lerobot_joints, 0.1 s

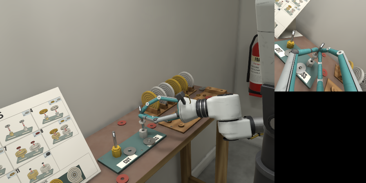R joints -19 15 -45 111 -69 -23 159, 437 81 96, 88 42 -21, 43 -90 0, 4, tips 0 -15 199, 4 2 199, -6 2 199. Torso joints 483. Base. Camera -158 565 515, 72 -57 -39, -65 -75 -10
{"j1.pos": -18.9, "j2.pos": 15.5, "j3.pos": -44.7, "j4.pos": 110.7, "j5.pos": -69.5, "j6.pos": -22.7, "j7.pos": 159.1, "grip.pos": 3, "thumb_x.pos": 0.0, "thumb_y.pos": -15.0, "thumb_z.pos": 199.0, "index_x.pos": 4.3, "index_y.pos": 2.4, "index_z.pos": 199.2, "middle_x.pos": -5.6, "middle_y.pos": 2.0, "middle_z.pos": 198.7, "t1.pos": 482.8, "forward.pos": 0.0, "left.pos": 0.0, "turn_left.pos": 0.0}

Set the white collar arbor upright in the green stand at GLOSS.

{"j1.pos": -21.7, "j2.pos": 12.6, "j3.pos": -38.8, "j4.pos": 107.6, "j5.pos": -84.5, "j6.pos": -15.3, "j7.pos": 171.5, "grip.pos": 0, "thumb_x.pos": 0.0, "thumb_y.pos": -0.1, "thumb_z.pos": 194.0, "index_x.pos": -2.7, "index_y.pos": -8.7, "index_z.pos": 194.9, "middle_x.pos": -0.4, "middle_y.pos": -7.1, "middle_z.pos": 195.6, "t1.pos": 482.3, "forward.pos": 0.1, "left.pos": 0.0, "turn_left.pos": 0.0}
